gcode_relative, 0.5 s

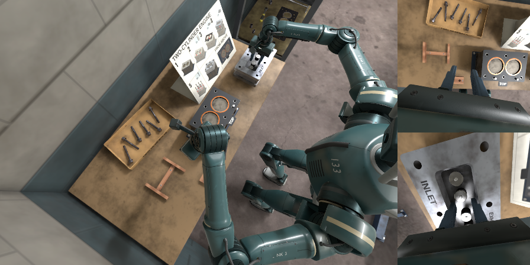R 518 -402 60, 0 3 -100, 100 -1 0, 35. L 530 206 284, 34 -5 -94, -16 -99 0, 34. Base. Camera 417 339 898, 17 -27 -95, -86 -52 -1

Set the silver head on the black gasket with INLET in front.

T1 G91 G1 X-0.2 Y-0.2 Z9.6 A0.0 B0.0 C0.0 S64.5
